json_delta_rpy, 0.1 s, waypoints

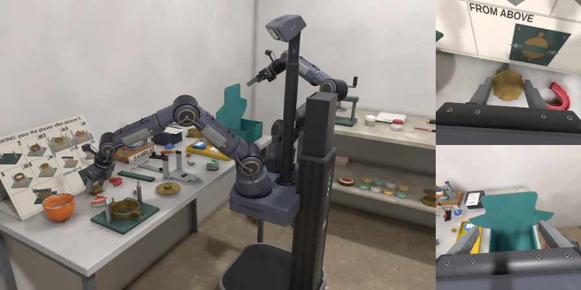R 274 -280 334, 82 0 -57, 0 -100 0, 110. L 562 564 28, 47 4 -88, 9 -100 0, 57. Base. Camera -522 1384 677, 49 -80 -35, -85 -52 -1

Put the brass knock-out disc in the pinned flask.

{"right": {"position": {"x": 0.1, "y": 0.3, "z": 0.1}, "rotation": {"roll": -0.1, "pitch": 0.1, "yaw": -0.4}}, "left": {"position": {"x": -4.2, "y": 1.4, "z": 14.6}, "rotation": {"roll": 0.3, "pitch": -0.3, "yaw": 0.1}, "grip": 0.49}, "base": {"forward": 0.3, "left": -0.4, "turn_left": 0.0}}
